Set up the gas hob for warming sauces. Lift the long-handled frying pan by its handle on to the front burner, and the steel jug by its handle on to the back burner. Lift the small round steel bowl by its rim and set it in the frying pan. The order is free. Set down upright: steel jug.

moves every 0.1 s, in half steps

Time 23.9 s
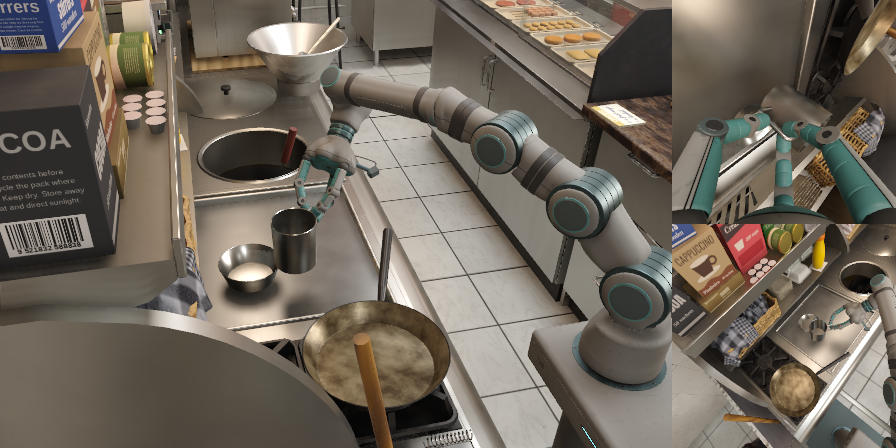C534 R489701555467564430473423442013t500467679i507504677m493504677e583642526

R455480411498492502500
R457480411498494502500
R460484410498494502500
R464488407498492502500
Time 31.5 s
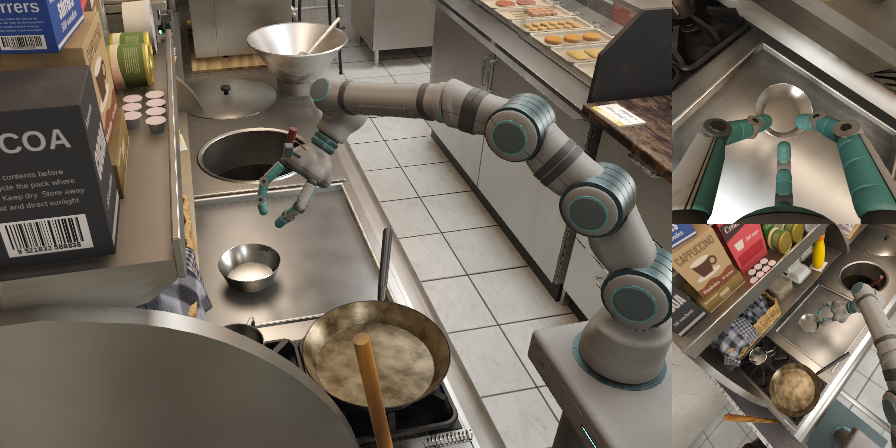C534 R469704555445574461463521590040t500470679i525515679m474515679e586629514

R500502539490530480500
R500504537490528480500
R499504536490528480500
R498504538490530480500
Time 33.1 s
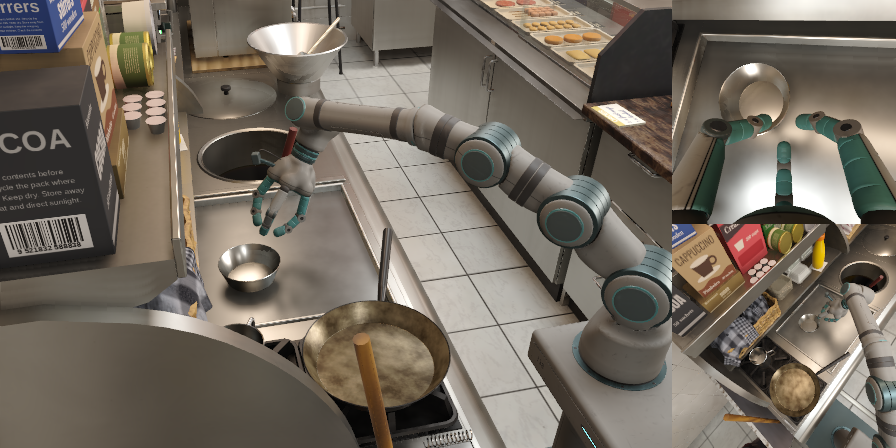C534 R461720566454583469508539592040t500470679i525515679m474515679e574645519

R474544486
R477542485
R479536485
R482528488
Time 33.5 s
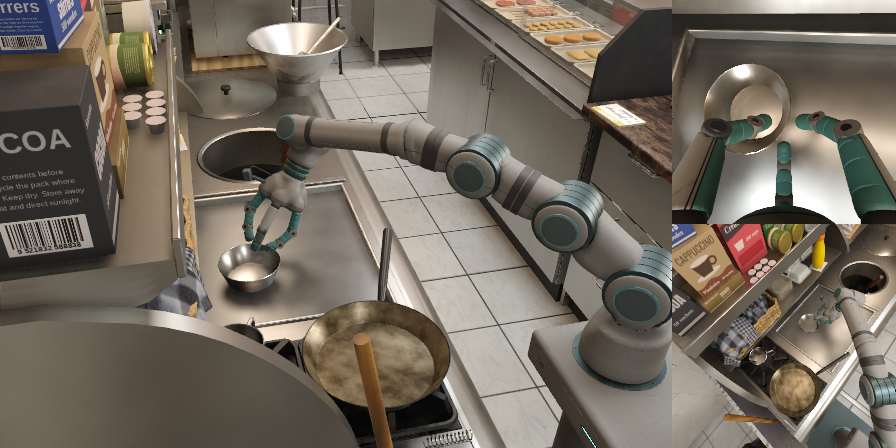C534 R456729562454583469508539592040t500470679i525515679m474515679e571651518

R488522491
R493514496
hold
hold
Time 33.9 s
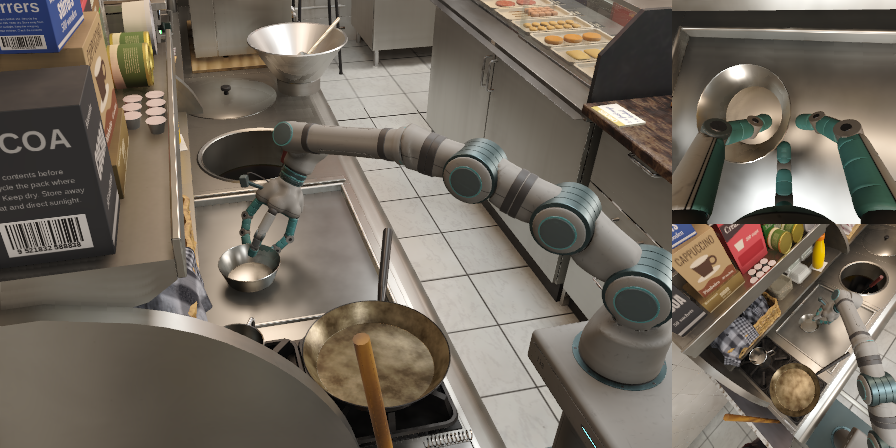C534 R455731562453583469508539592040t500470679i525515679m474515679e569654518

hold
Rt500505500i495497500m504498500
hold
Rt500505500i495497500m504498500
Rt500505500i495497500m504497500
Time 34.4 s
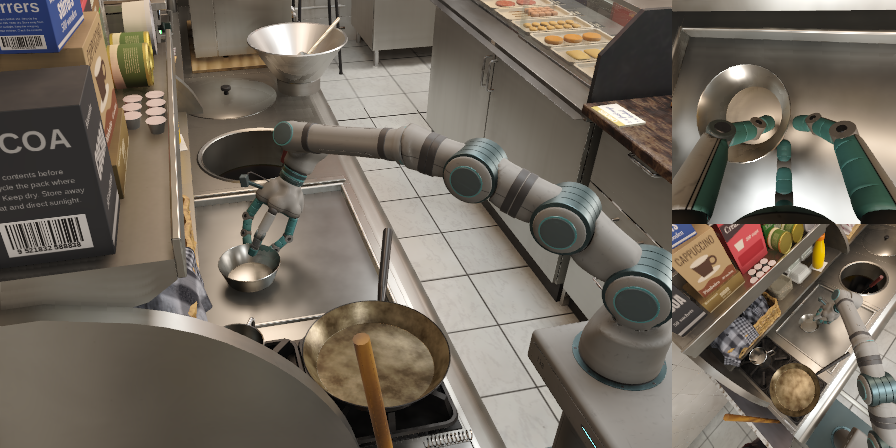C534 R455731562453583469508539592030t500475679i521512679m478513679e569653518

Rt500505500i495497500m504497500
Rt500505500i495497500m504497500
Rt500505500i495497500m505498500
Rt500505500i494497500m505498500
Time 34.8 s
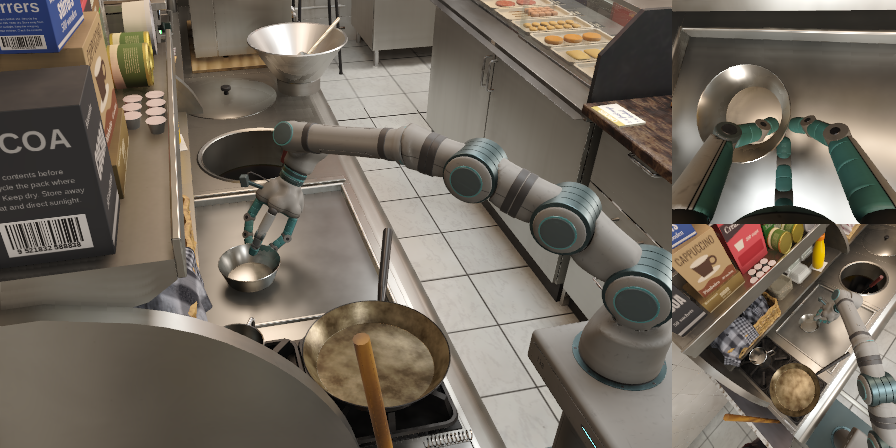C534 R455731562453583469508539592018t500481679i515509680m483510679e569653518

Rt500505500i494497499m505497500
Rt500505500i494497499m505497500
Rt500506500i495497500m505497500
Rt500501500i495497500m503498500
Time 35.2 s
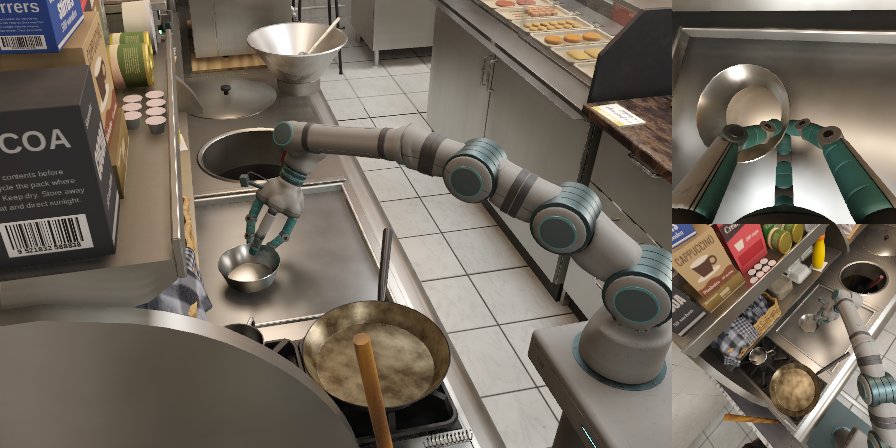C534 R455731562453583469508539592006t500487680i509506680m488507680e569653518

Rt500512493i486491490m515491490
Rt500524484i473483476m528483477
Rt500532476i466479464m536478465
Ri467479466m534479467
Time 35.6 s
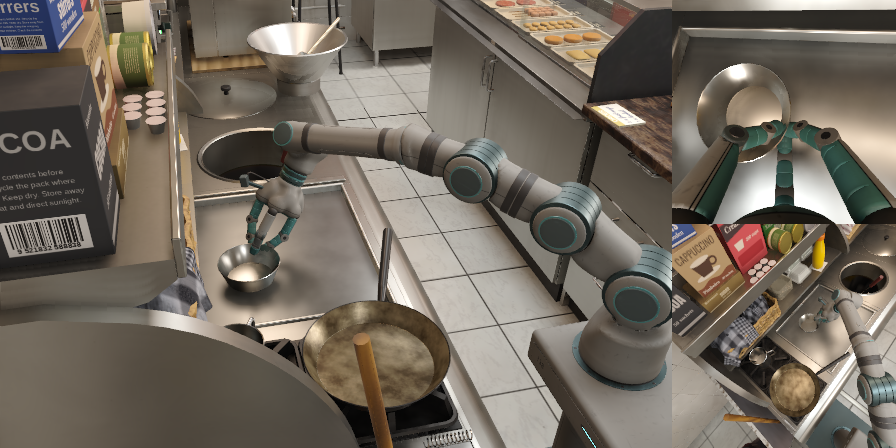C534 R455731562453583469508539592000t500489678i505504678m492506677e569653518

Rt500529480i469480469m532480470
Rt500523485i475483477m526483478
Rt500522486i476483479m525484480
R500498500
R500488500
R500476500
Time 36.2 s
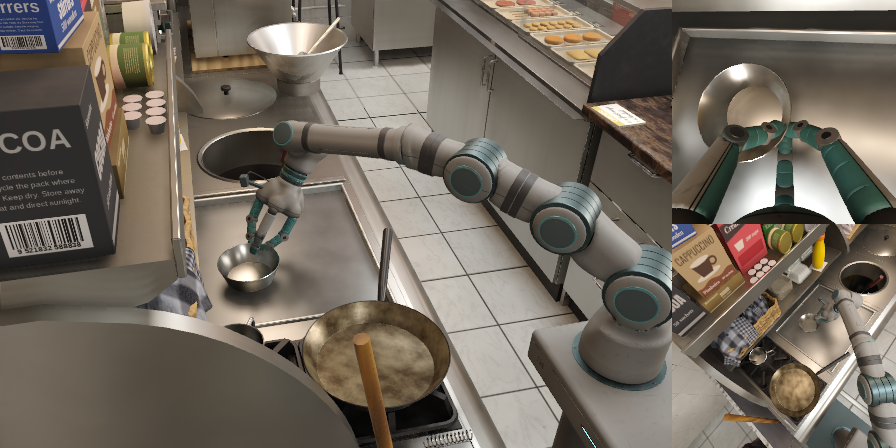C534 R455730562453583469508539592000t500489678i506505678m492506677e569653518

R500464500
R500458500i475484478
R500458500
R500466500t500525483i471482474m528482475
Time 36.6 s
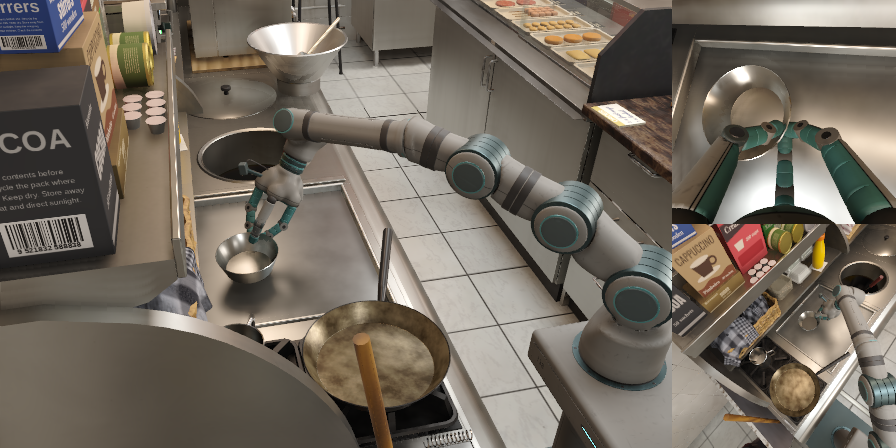C534 R455723562453583469508538592000t500489678i506505678m492506677e570651517

R500480498t500528481i468480470m531480472
Rt500531478i466479465m534479467
hold
hold
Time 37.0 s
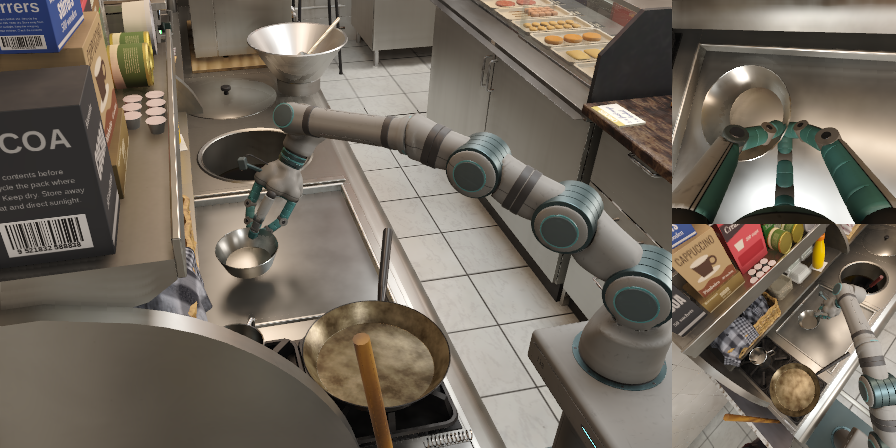C534 R455720562453583469508538592000t500489678i505505677m493506677e570650517

R511488486498498500500i466479466
R523476470498496500500
R530462455500494500500
R538460445500492500500
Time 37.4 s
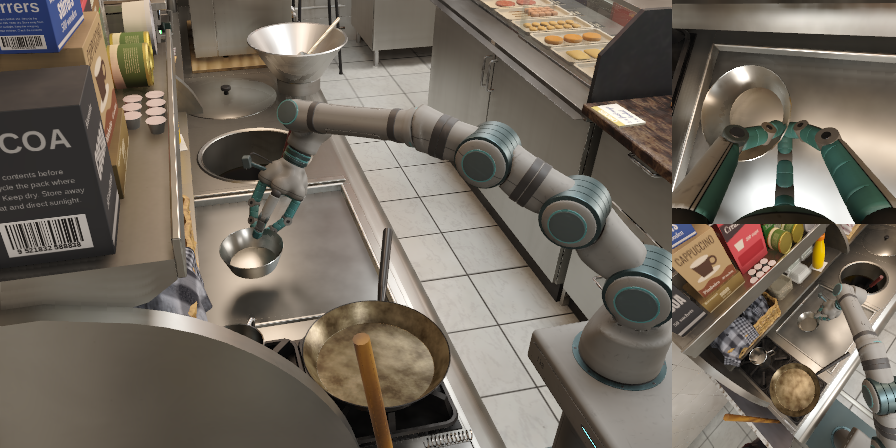C534 R459716556454583468506539592000t500489678i505505677m493506677e574641514

R546452436498490500500
R551448431498490500500
R552448427498490500500
R552450425496488497500
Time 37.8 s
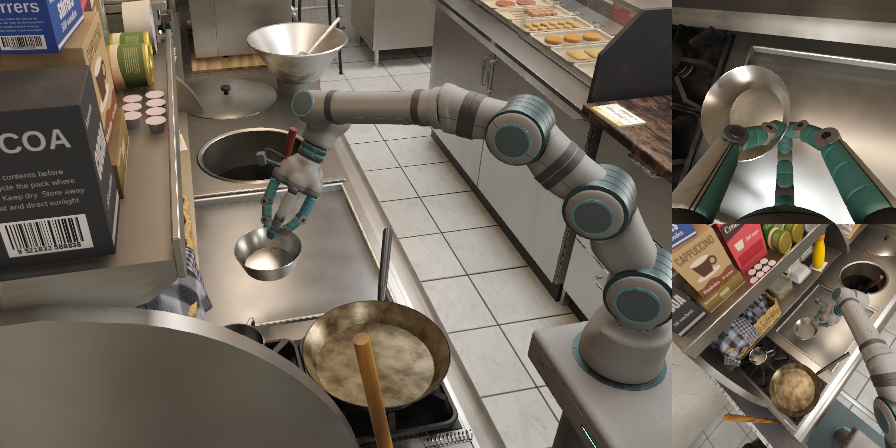C534 R468706543455582465500539592000t500489678i505505677m493506677e585624505

R555458424496488497500
R555462424498488498500
R555470422498488498500
R556480420496488497500
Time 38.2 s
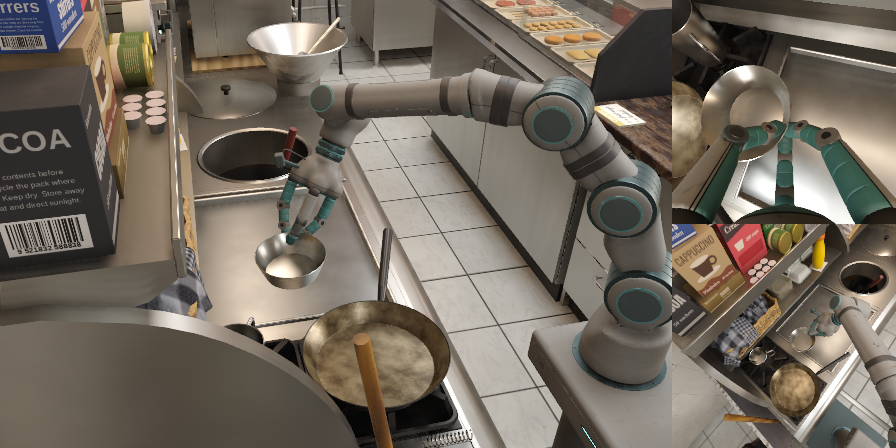C534 R482697524459582460492540591000t500489678i505505677m493506677e597613496

R558488420496488499500
R558494420496486499500
R555498422496486497500
R555502422498488498500
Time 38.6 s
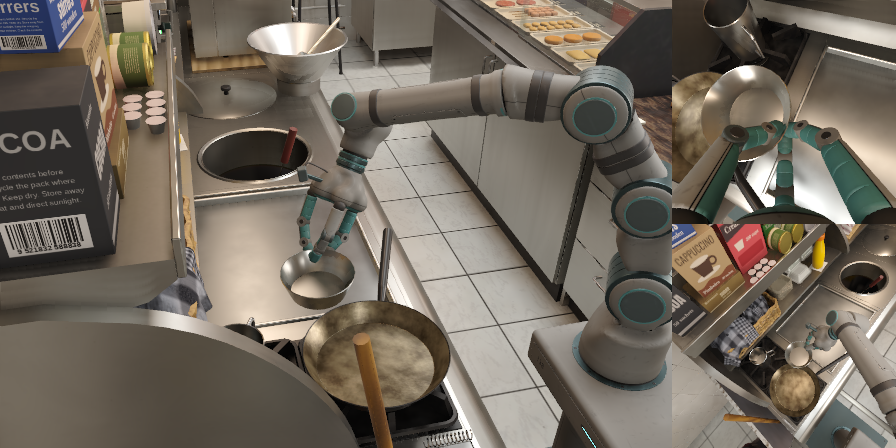C534 R494696506463582455484541590000t500489678i505505677m493506677e608606488

R555504422498488498500
R555504422496488499500
R556504420496488499500
R555506424498488498500e544480476
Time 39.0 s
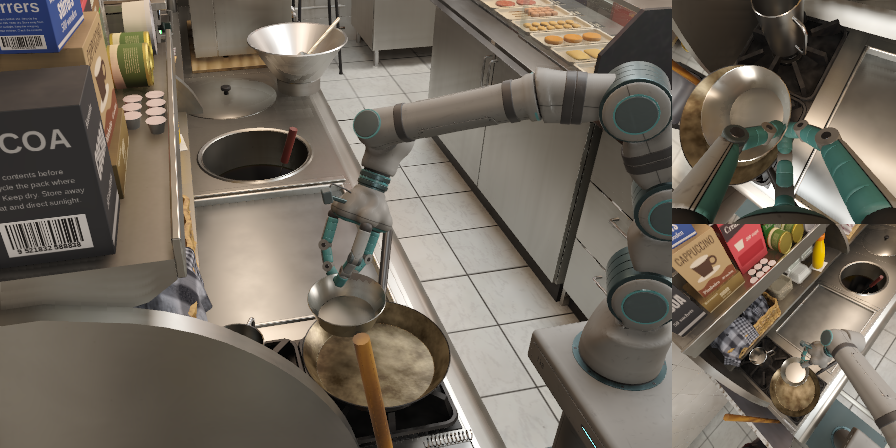C534 R506697489467581452476542587000t500489678i505505677m493506677e620602481

R549518433498490498500
R540532445496492497500
R526542463498494500500
R515546479498496500500
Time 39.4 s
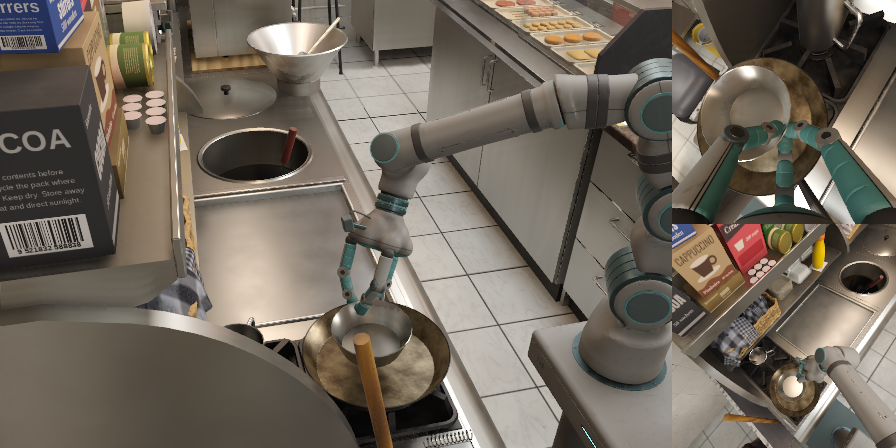C534 R515703476471581450472543586000t500489678i505505677m493506677e625600478

R508546489
R505542495
R503536496
R502530498
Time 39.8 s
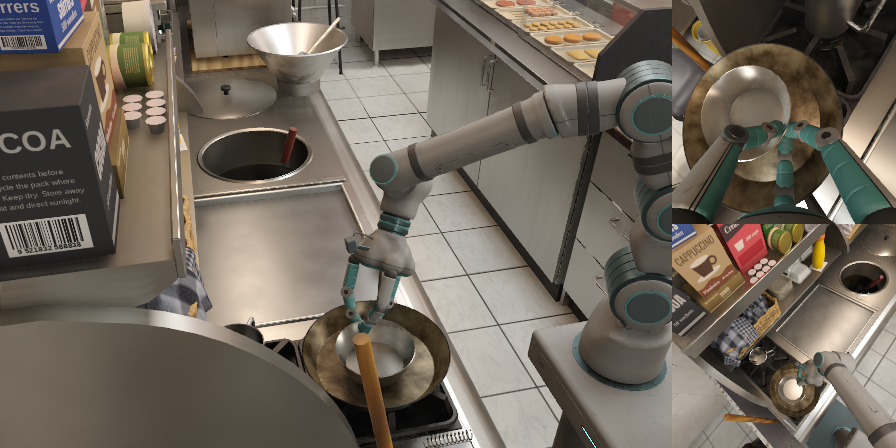C534 R516713475472581449471544585000t500489678i505505677m493506677e622601479

R502516500
hold
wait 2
Rt500516490i481488485m519488486
R498500500t500499500i499500500m501500500
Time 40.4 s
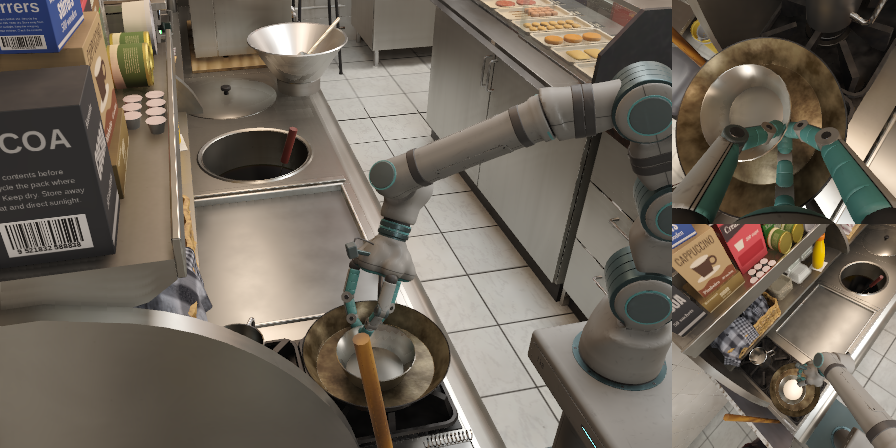C534 R517715475471581449471544585000t500489678i506505678m492506677e621601479

Rt500498500i502501500m498501500
Rt500497500i503502500m497502500
Rt500491500i510506500m491504500
Rt500489499i511506500
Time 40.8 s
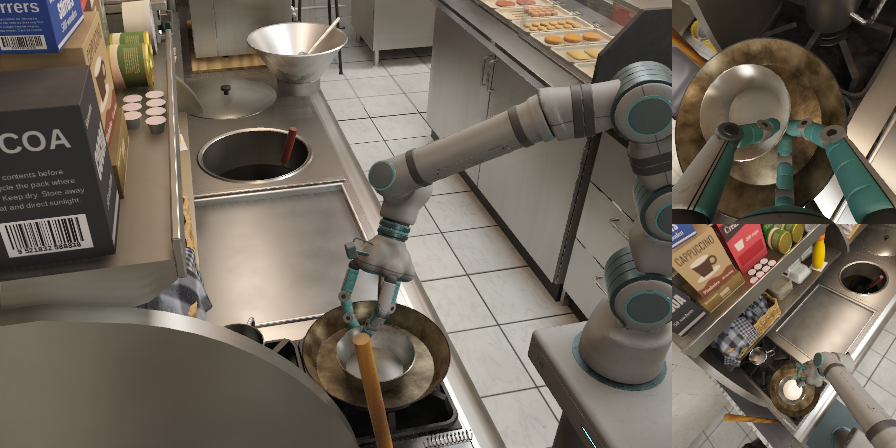C534 R517715475471581449471544585015t500481679i512509678m486509678e621601479

Rt500493500i509504501m493503501
Rt500498500i505502501m496501501
hold
hold
R505482507t500488500i512506500m488507500
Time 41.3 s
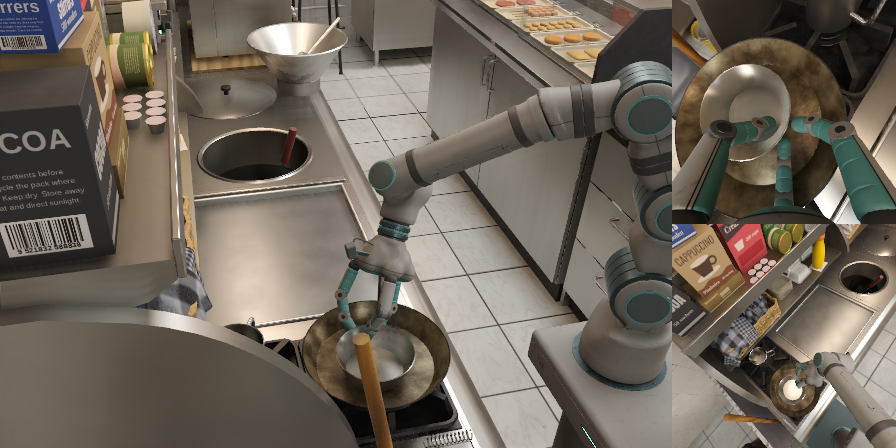C534 R517715475472581449471544585026t500476679i519512679m481511678e621601479

R511464515t500477500i522512500m478513500
R514450521t500469500i530517500m470517500
R517444524t500476500
R517436528
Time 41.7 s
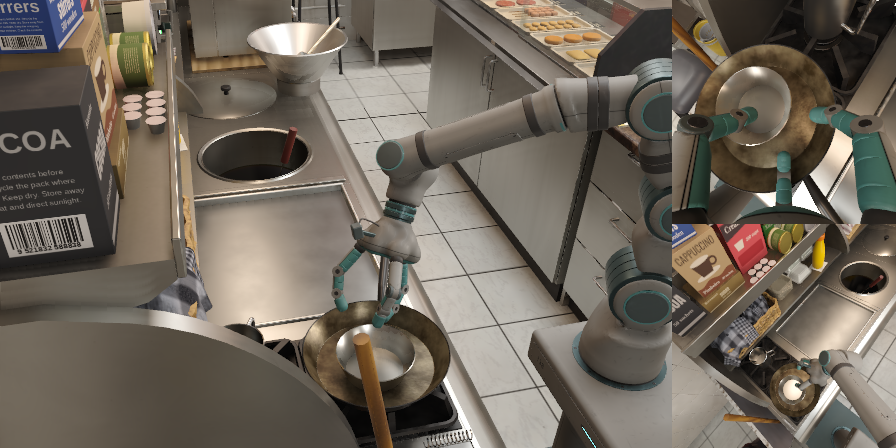C534 R519707478471581449471544585082t500448679i544525679m457525679e627600479

R516434530500498502500m495503500
R520432533498494508500
R523430537496490511500
R524428544492486517500
